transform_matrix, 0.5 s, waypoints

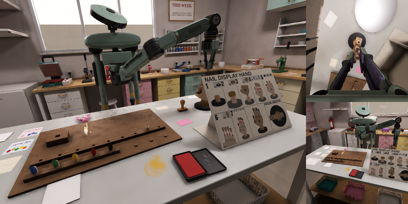R 548 501 269, -1 0 -100, 92 40 -1, 15. Base. Camera 1282 -126 378, -89 31 -34, 34 94 -6
matrix: -0.396 0.918 -0.006 0.548 0.918 0.396 -0.001 0.501 0.002 -0.006 -1.000 0.269; gripper: 0.015
base: 0.000 0.000 0.000

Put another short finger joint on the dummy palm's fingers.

matrix: -0.395 0.918 -0.007 0.549 0.918 0.396 0.001 0.501 0.004 -0.006 -1.000 0.262; gripper: 0.000
